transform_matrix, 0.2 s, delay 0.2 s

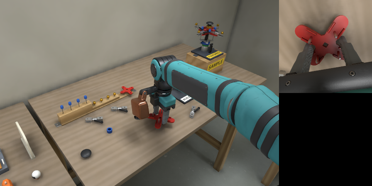R 446 -137 894, 0 0 -100, -98 20 0, 52. Camera 0 378 1499, 60 -54 -59, -66 -76 2
matrix: -0.198 -0.980 -0.002 0.446 -0.980 0.198 -0.001 -0.137 0.002 0.001 -1.000 0.894; gripper: 0.052

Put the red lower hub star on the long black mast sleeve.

matrix: -0.372 -0.928 0.000 0.453 -0.928 0.372 0.000 -0.157 0.000 0.000 -1.000 1.014; gripper: 0.043
